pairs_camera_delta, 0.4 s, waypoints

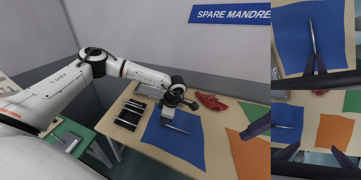R 415 167 267, 0 77 64, 91 27 -32, 128. L 152 182 499, 0 77 64, -41 59 -70, 11. Base. Head 25 40. Camera 1329, 0 -77 -64

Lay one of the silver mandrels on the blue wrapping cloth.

R: position x=+0 y=+0 z=+0 | L: position x=+0 y=+3 z=+2 rotation rx=+0.0 ry=-0.4 rz=-0.3 grip=-10 | base forward=+0 left=+0 turn_left=+0.0
